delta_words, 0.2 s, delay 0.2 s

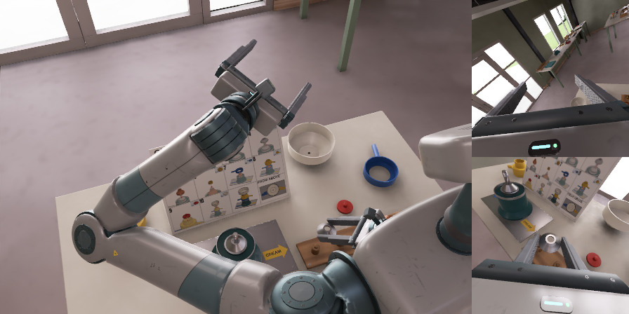R 254 1221 714, -66 63 41, 53 0 85, 56. L 74 610 728, 43 21 88, 78 41 -47, 128. Camera 2130, -1 77 63, 100 2 0

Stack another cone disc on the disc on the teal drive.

R left 112 up 47 near 17 tipnear 1 ccw 3 close 10 L left 1 tipaway 0
